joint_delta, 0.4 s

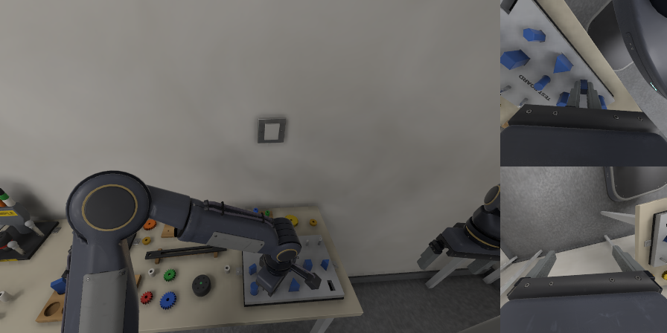R joints 20 1 -30 97 -13 67 -35, 268 -527 152, 0 0 -100, 19 98 0, 110. L joints -28 48 33 105 -42 59 129, 304 -100 52, 0 0 -100, -69 72 0, 12. Torso joints 410. Base. Camera 58 -10 658, 79 -7 -60, -9 -100 0

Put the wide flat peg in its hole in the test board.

L501493505498506509493510 B500500500
